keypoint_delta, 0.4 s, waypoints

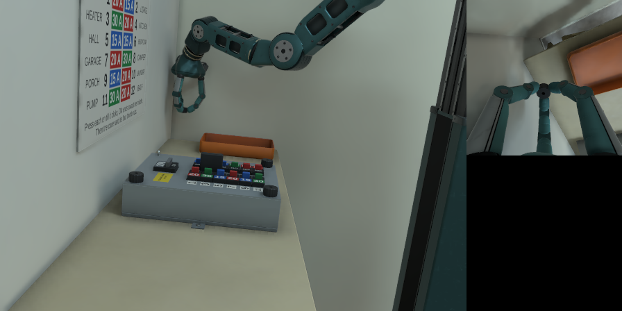R -130 190 1381, -5 100 0, 56 3 -83, 19, tips 0 -18 152, 15 9 151, -15 9 151. Base. Camera 300, 2 23 97, 100 -10 0

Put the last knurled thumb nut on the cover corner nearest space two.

R496483412510501485496500512t500511495i488493493m514492493 B500500500
